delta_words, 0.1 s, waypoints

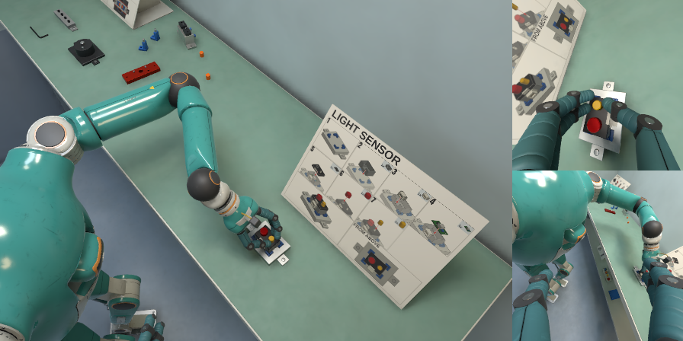R -224 698 127, -19 51 84, 83 -37 41, 126, tips 0 -75 146, 12 74 147, -12 74 147. L 38 891 419, 63 75 -18, -60 33 -73, 13, tips 0 15 145, 12 -13 145, -12 -17 147. Base. Camera 956, 0 82 57, 100 0 0

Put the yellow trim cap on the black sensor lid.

L right 0 tipaway 0 open 5t500504500i500499500m500498500 B500500500
